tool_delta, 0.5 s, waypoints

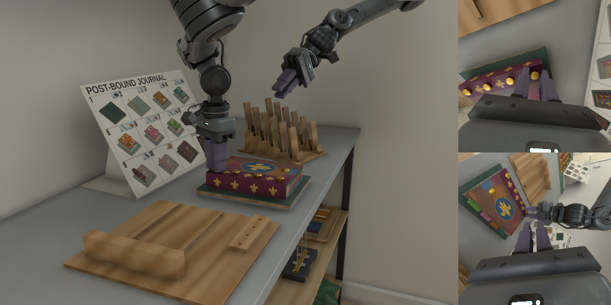R 129 160 1058, -59 54 -59, -36 -84 -41, 13. L -34 326 958, 0 100 0, -62 0 78, 24. Base. Camera 1220, 0 29 96, 100 1 0

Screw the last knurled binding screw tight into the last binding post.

R500500500 L500500500500500367500 B500500500
